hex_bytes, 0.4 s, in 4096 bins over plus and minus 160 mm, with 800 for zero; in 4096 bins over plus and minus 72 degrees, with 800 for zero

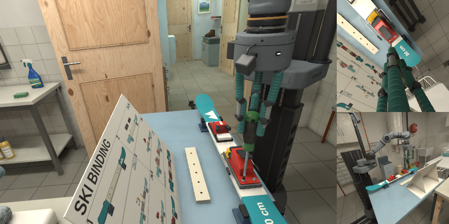R 174 231 370, 1 100 1, 100 -1 7, 31. Base. Camera 471, -3 45 89, 100 7 0

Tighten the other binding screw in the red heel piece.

7E78147FE8017FC2FAE07800800800
